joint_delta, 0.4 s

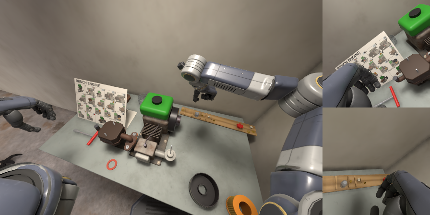R joints 25 102 -89 88 69 -108 115, 535 -163 291, 0 1 -100, 54 -84 -1, 8, tips 17 31 107, 18 64 108, 7 43 74, -10 40 66, -22 39 59. L joints 97 68 -32 110 91 -113 -7, 298 434 363, 0 0 -100, -99 17 0, 35, tips 15 -22 124, 21 -72 126, 4 -72 125, -13 -73 121, -28 -74 110. Torso joints 554. Base. Head 5 47. Camera 114 3 675, 68 6 -73, 8 -100 0

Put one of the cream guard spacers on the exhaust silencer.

R499501500501501498502499t500500499i500500500m500500499r500500500l500500500 L502499501499501499498500t500500501i500500500m500500500l499501500 B512477517
